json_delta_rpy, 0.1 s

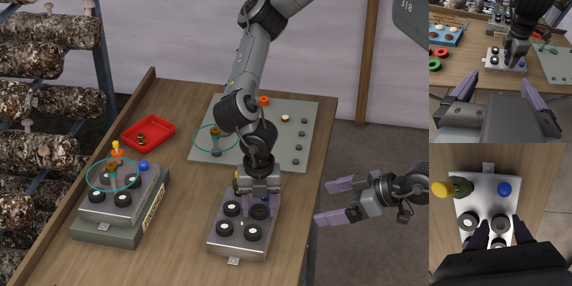R 376 -125 59, 0 0 -100, -94 35 0, 51. L 277 11 162, 66 -56 -50, -64 -77 0, 94. Base. Camera 798 893 1111, -24 -75 -61, -94 33 -5

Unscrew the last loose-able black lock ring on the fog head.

{"right": {"position": {"x": 0.9, "y": 0.2, "z": 0.1}, "grip": 0.11}}
